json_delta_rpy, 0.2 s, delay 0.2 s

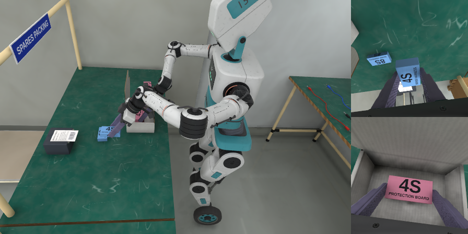R 505 -33 43, 49 6 -87, 12 -99 0, 109. L 593 257 169, 57 6 -82, -11 99 0, 48. Base. Camera 337 1004 927, -3 -76 -65, -99 -4 10

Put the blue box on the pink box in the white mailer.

{"right": {"position": {"x": 0.2, "y": -0.1, "z": -6.7}, "grip": 0.84}, "left": {"grip": 0.36}}
